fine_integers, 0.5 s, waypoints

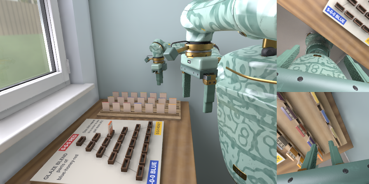R 185 -630 158, -7 -3 -100, -69 -72 7, 28. L 328 -14 276, 0 0 -100, -7 -100 0, 110. Base. Camera 611 428 466, -25 -92 -31, -96 28 -4
18545,-63033,15816,28607,-11510,-834,2842,32805,-1394,27568,31390,-1163,-2,11000,0,0,0

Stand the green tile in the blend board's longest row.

14895,-65988,10179,30407,-7524,57,2842,32833,-1414,27531,31399,-1161,0,11000,1,9,2
